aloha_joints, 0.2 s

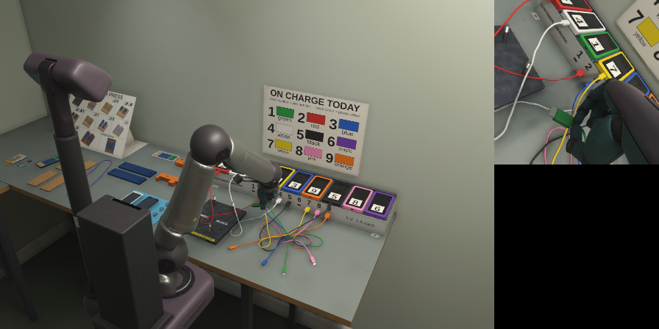R joints 54 22 40 112 28 28 -71, 505 -66 912, 0 0 -100, 87 48 0, 0, tips 17 38 106, 19 52 108, 7 44 71, -10 40 62, -21 40 57. Torso joints 595. Base. Camera -618 -636 1802, 76 43 -49, 49 -87 0
[0.943, 0.387, 0.690, 1.949, 0.495, 0.496, -1.242, 0.00, 0.017, 0.038, 0.106, 0.019, 0.052, 0.108, 0.007, 0.044, 0.071, -0.010, 0.040, 0.062, -0.021, 0.040, 0.057, 0.595, 0.000, 0.000, 0.000]

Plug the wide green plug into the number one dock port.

[0.632, 0.303, 0.467, 1.999, 0.405, 0.297, -0.779, 0.00, 0.018, 0.042, 0.104, 0.020, 0.049, 0.106, 0.006, 0.044, 0.070, -0.010, 0.040, 0.062, -0.021, 0.040, 0.057, 0.595, 0.000, 0.000, 0.000]
